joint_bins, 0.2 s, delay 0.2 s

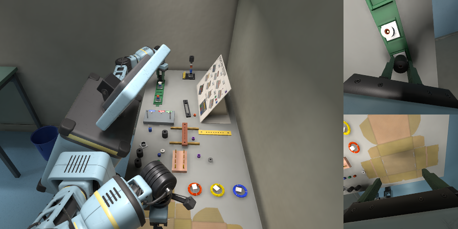R joints 34 117 23 125 126 -94 41, 340 -364 278, 0 0 -100, 0 -100 0, 110. L joints 140 102 -108 58 86 -89 -165, 243 817 50, 0 1 -100, -85 53 0, 33. Torso joints 356. Base. Camera 388 -695 983, -3 76 -65, 100 4 0

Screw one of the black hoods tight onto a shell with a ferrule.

128 128 128 128 128 128 128 255 139 129 121 128 123 126 212 106 129 128 128 128
